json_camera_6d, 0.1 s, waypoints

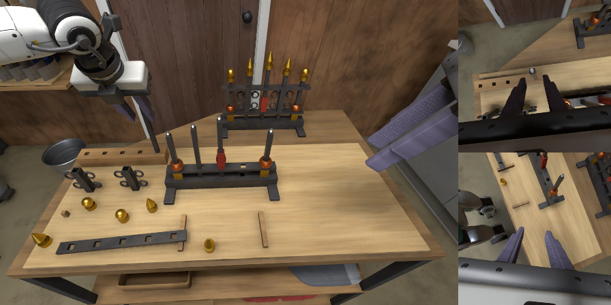R 238 -3 336, -30 54 78, 46 -64 62, 47. L -224 -95 540, -2 33 95, 100 -3 3, 38. Base. Head -3 46. Camera 531, 0 -70 -72
{"right": {"position": [0.238, -0.003, 0.336], "rotation": [-0.834, -0.548, 0.059, 0.462, -0.637, 0.618], "gripper": 0.047}, "left": {"position": [-0.224, -0.095, 0.540], "rotation": [-0.042, -0.945, 0.325, 0.999, -0.035, 0.028], "gripper": 0.038}, "base": [0.000, 0.000, 0.000], "head": [-0.053, 0.801]}

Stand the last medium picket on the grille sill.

{"right": {"position": [0.237, -0.004, 0.337], "rotation": [-0.834, -0.550, 0.053, 0.462, -0.642, 0.612], "gripper": 0.047}, "left": {"position": [-0.226, -0.076, 0.594], "rotation": [-0.042, -0.945, 0.324, 0.999, -0.035, 0.028], "gripper": 0.038}, "base": [0.000, 0.000, 0.000], "head": [-0.050, 0.801]}
